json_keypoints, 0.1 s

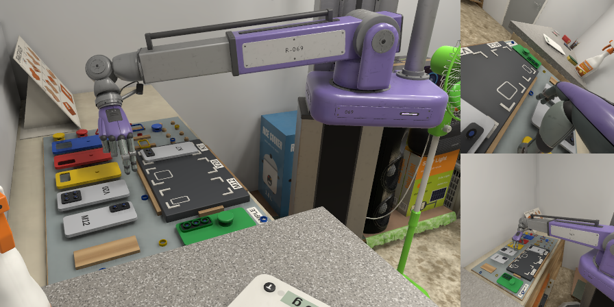R 268 -598 76, -1 0 -100, 87 50 0, 87, tips 14 -4 122, 24 98 121, 6 98 123, -9 31 77, -18 32 68. Base. Camera 1094 -257 526, -89 -8 -45, -9 100 0
{"arm": {"points": [268.6, -598.1, 196.3, 221.6, -624.5, 76.5, 314.4, -571.4, 76.1], "thumb": [14.5, -3.7, 122.3], "index": [24.1, 98.1, 120.9], "middle": [6.4, 98.4, 123.0], "ring": [-8.5, 31.2, 76.8], "little": [-18.0, 31.9, 68.4]}, "base": [0.0, 0.0, 0.000]}

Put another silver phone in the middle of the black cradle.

{"arm": {"points": [317.7, -628.4, 196.0, 271.4, -655.4, 76.1, 364.4, -602.5, 76.0], "thumb": [14.7, -4.3, 122.3], "index": [24.0, 98.5, 121.2], "middle": [6.4, 98.8, 123.0], "ring": [-8.6, 31.5, 77.8], "little": [-17.8, 32.5, 69.6]}, "base": [0.1, 0.0, 0.001]}
